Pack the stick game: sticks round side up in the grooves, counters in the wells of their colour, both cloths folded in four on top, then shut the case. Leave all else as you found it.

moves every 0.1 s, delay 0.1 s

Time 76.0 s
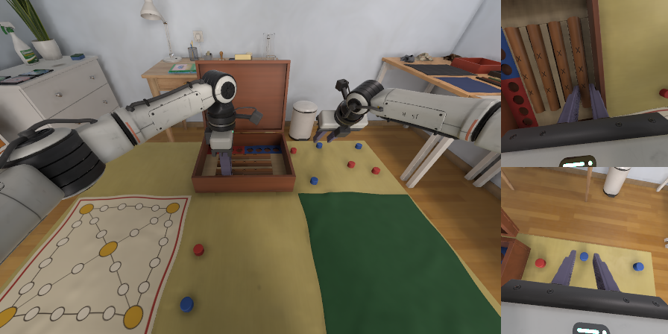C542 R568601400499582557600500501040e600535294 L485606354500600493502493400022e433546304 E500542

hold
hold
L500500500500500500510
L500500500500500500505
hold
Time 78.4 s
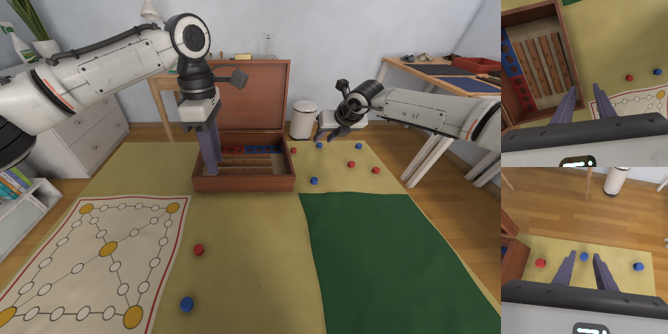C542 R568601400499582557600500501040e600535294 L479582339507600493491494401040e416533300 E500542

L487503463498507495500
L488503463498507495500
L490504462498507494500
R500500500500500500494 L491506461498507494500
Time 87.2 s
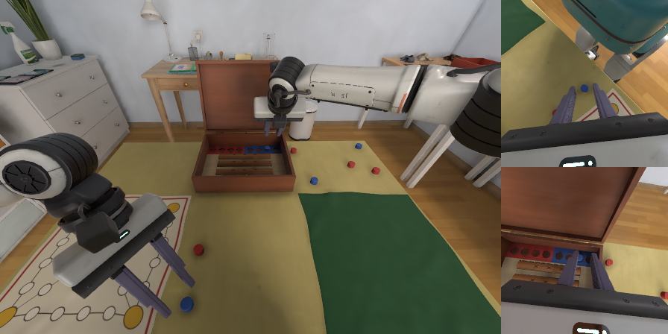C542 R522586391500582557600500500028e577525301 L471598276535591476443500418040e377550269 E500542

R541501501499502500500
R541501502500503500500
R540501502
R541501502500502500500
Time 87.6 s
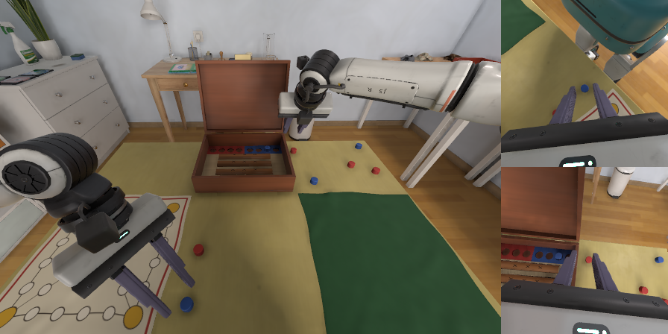C542 R539585391502582557600500497036e589525298 L471598276535591476443500418040e377550269 E500542

R541501502499503500500e520499490
R541501502
R541500502500502499500
R541501501500503500500
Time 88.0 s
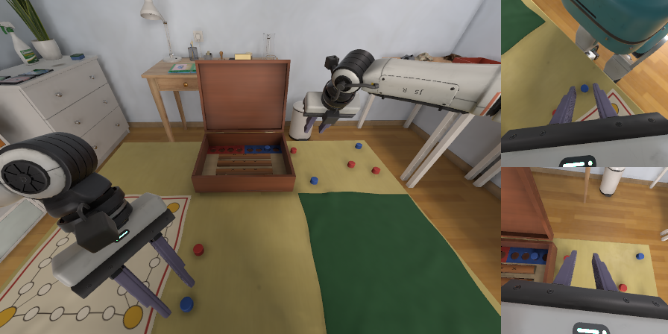C542 R557585392504582557600500494036e599525293 L471597276535591476443500418040e377550269 E500542

R540501502500503500500
R540501502500503500500
R541501502
R541501502500502500500
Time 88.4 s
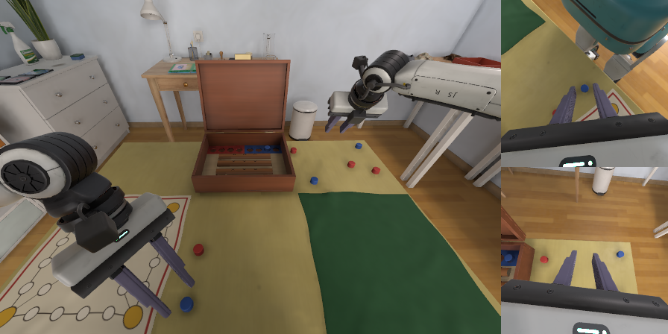C542 R575585392506582557599500490036e607527288 L471597276535591476443500418040e377550269 E500542

R541501502500503500500
R540501501500503500500
R540502502500502499500e508501494
R539506505500502499500
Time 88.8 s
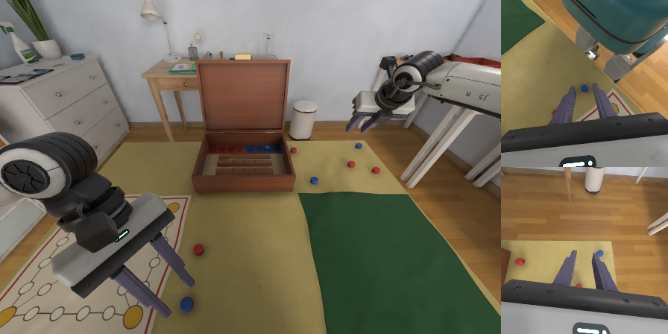C542 R595586393508582556599500486036e614529284 L471597276535591476443500418040e377550269 E500542

R529515512500502500500
R518525517
R507530519
R502530516
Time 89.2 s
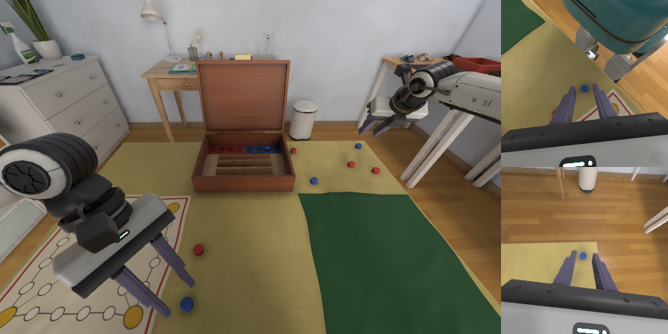C542 R606592398509582556599500484036e612533286 L471598276535591476443500418040e377550269 E500542

R500526510
R500521505
R500515502
R500510500
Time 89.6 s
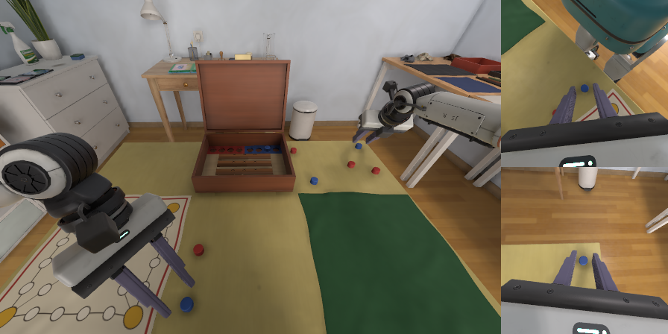C542 R606604403509582556599500484036e606539290 L471598276535591476443500418040e377550269 E500542

hold
R500501500
R500500500
hold
R500500500500500500464
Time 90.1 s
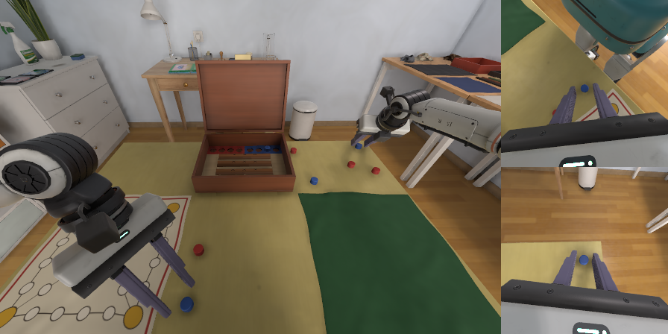C542 R606607403509582556599500484036e606540291 L471598276535591476443500418040e377550269 E500542

hold
hold
hold
hold
hold
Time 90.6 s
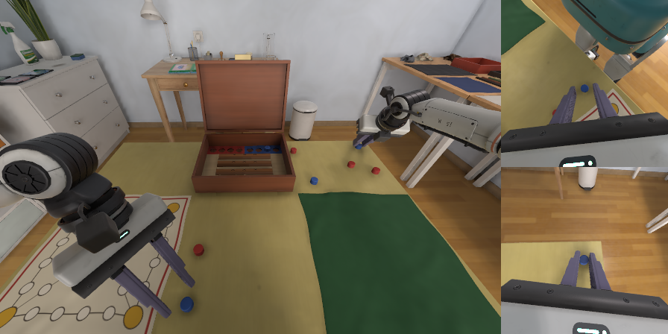C542 R606607403509582556599500484020e606540291 L471598276535591476443500418040e377550269 E500542

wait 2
R500497498
R500492496
R500486494
R500481491
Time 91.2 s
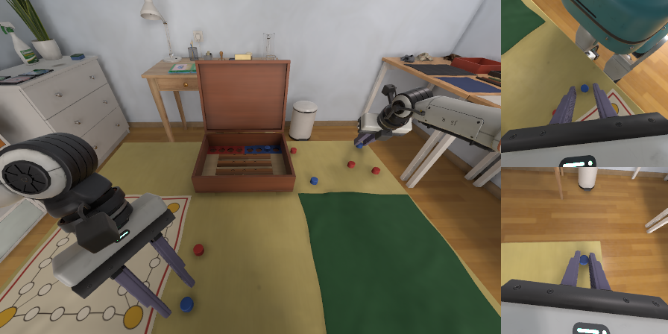C542 R606604401510582556599500484020e607539290 L471598276535591476443500418040e377550269 E500542

R500475488
R500469485
R495466483
R488467484500500500500
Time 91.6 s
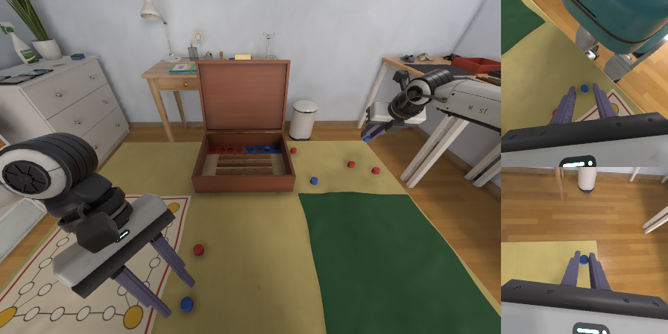C542 R606593396510582556599500484020e613534285 L471598276535591476443500418040e377550269 E500542

R476477489500499500500e503484493
R464489494500498500500
R458497497500498500500
R457500499500498500500
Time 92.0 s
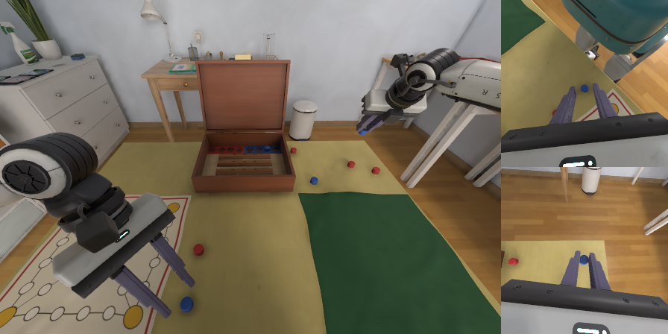C542 R594584392509582557599500485020e615527282 L471598276535591476443500418040e377550269 E500542

R457500499500498501500
R457500499499498501500
R457500499500497500500
R457500499500497500500
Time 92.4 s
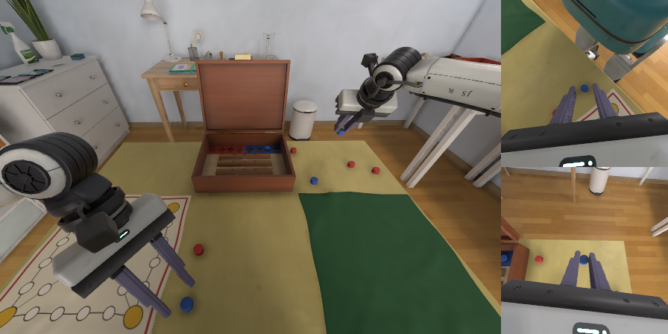C542 R575584391507582557599500488020e609526287 L471598276535591476443500418040e377550269 E500542

R457501499
R457500500500498500500e477494513
R457500499500498500500
R458499499500498500500
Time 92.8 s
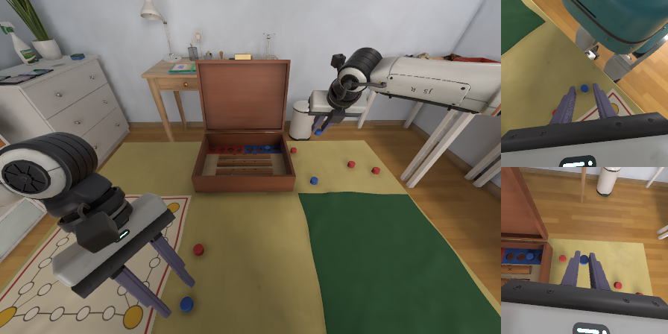C542 R554584391505582557600500492020e598523294 L471598276535591476443500418040e377550269 E500542

R458500499500498500500
R457500499500498501500
R457500499500498500500
R457501499500497500500
